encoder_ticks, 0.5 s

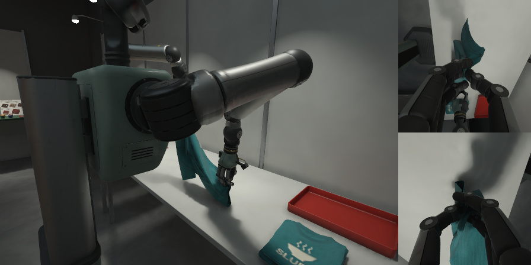R joints 110 20 -126 112 -51 6 -1, 470 -65 134, 3 9 -100, -100 -1 -3, 5, tips 0 -10 145, 23 -10 141, 0 12 148, -23 2 145. L joints 149 43 -124 121 -76 34 -18, 451 233 399, 9 1 -100, 100 1 9, 0, tips 0 9 145, 23 4 144, 0 -9 148, -23 2 144. Torso joints 778. Base. Camera -147 -566 533, 65 73 -22, 75 -66 1
3303,2270,617,3320,1464,2119,2034,5,0,-10,145,23,-10,141,0,12,148,-23,2,145,3743,2537,638,3430,1182,2438,1838,0,0,9,145,23,4,144,0,-9,148,-23,2,144,778,0,0,2048

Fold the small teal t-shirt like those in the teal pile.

3314,2282,618,3335,1459,2117,2033,0,0,12,132,23,-10,141,0,-5,141,-23,-8,141,3743,2536,638,3429,1181,2438,1838,0,0,-3,139,23,6,143,0,3,144,-23,2,144,778,0,0,2048
